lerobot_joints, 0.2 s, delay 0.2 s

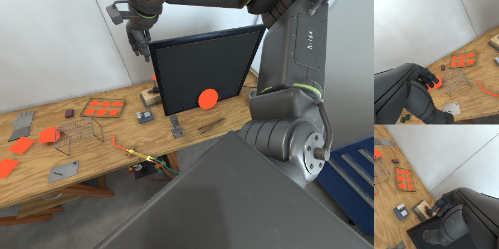R joints 129 54 -106 116 85 -77 62, 504 -184 1343, 0 -1 -100, 100 0 0, 36, tips 13 15 105, 20 64 105, 5 64 106, -9 34 56, -18 33 50. L joints 138 50 -117 116 88 -71 63, 503 196 1341, 0 0 -100, -100 0 0, 60, tips 13 -3 104, 18 -76 106, 3 -75 105, -10 -76 102, -24 -77 91. Torso joints 899. Base. Head -40 57. Camera 110 -33 1555, 41 -35 -84, -64 -77 1
{"right_j1.pos": 129.0, "right_j2.pos": 54.2, "right_j3.pos": -105.8, "right_j4.pos": 115.9, "right_j5.pos": 84.6, "right_j6.pos": -76.5, "right_j7.pos": 62.0, "right_grip.pos": 45, "right_thumb_x.pos": 12.6, "right_thumb_y.pos": 14.8, "right_thumb_z.pos": 104.8, "right_index_x.pos": 20.0, "right_index_y.pos": 63.6, "right_index_z.pos": 105.3, "right_middle_x.pos": 4.9, "right_middle_y.pos": 63.8, "right_middle_z.pos": 105.8, "right_ring_x.pos": -8.5, "right_ring_y.pos": 33.5, "right_ring_z.pos": 55.6, "right_little_x.pos": -18.4, "right_little_y.pos": 33.3, "right_little_z.pos": 49.7, "left_j1.pos": 138.1, "left_j2.pos": 50.5, "left_j3.pos": -116.8, "left_j4.pos": 115.5, "left_j5.pos": 88.4, "left_j6.pos": -70.9, "left_j7.pos": 63.4, "left_grip.pos": 74, "left_thumb_x.pos": 12.6, "left_thumb_y.pos": -3.0, "left_thumb_z.pos": 104.4, "left_index_x.pos": 17.6, "left_index_y.pos": -75.5, "left_index_z.pos": 105.6, "left_middle_x.pos": 3.4, "left_middle_y.pos": -75.4, "left_middle_z.pos": 105.3, "left_ring_x.pos": -10.4, "left_ring_y.pos": -76.3, "left_ring_z.pos": 102.2, "left_little_x.pos": -23.7, "left_little_y.pos": -77.5, "left_little_z.pos": 90.9, "t1.pos": 898.8, "forward.pos": 0.0, "left.pos": 0.0, "turn_left.pos": 0.0, "pan.pos": -40.0, "tilt.pos": 57.3}

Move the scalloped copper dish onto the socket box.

{"right_j1.pos": 129.0, "right_j2.pos": 53.9, "right_j3.pos": -105.8, "right_j4.pos": 115.8, "right_j5.pos": 84.6, "right_j6.pos": -76.5, "right_j7.pos": 62.2, "right_grip.pos": 45, "right_thumb_x.pos": 12.7, "right_thumb_y.pos": 14.8, "right_thumb_z.pos": 104.8, "right_index_x.pos": 20.0, "right_index_y.pos": 63.1, "right_index_z.pos": 105.3, "right_middle_x.pos": 4.9, "right_middle_y.pos": 63.8, "right_middle_z.pos": 105.8, "right_ring_x.pos": -8.6, "right_ring_y.pos": 33.4, "right_ring_z.pos": 55.6, "right_little_x.pos": -18.3, "right_little_y.pos": 33.4, "right_little_z.pos": 49.8, "left_j1.pos": 138.1, "left_j2.pos": 50.7, "left_j3.pos": -116.8, "left_j4.pos": 115.5, "left_j5.pos": 88.4, "left_j6.pos": -70.9, "left_j7.pos": 63.1, "left_grip.pos": 74, "left_thumb_x.pos": 12.8, "left_thumb_y.pos": -3.2, "left_thumb_z.pos": 104.1, "left_index_x.pos": 17.6, "left_index_y.pos": -75.7, "left_index_z.pos": 105.6, "left_middle_x.pos": 3.4, "left_middle_y.pos": -75.5, "left_middle_z.pos": 105.3, "left_ring_x.pos": -10.5, "left_ring_y.pos": -75.9, "left_ring_z.pos": 102.2, "left_little_x.pos": -23.6, "left_little_y.pos": -78.2, "left_little_z.pos": 90.6, "t1.pos": 898.9, "forward.pos": 7.0, "left.pos": -78.5, "turn_left.pos": -4.2, "pan.pos": -40.1, "tilt.pos": 57.3}
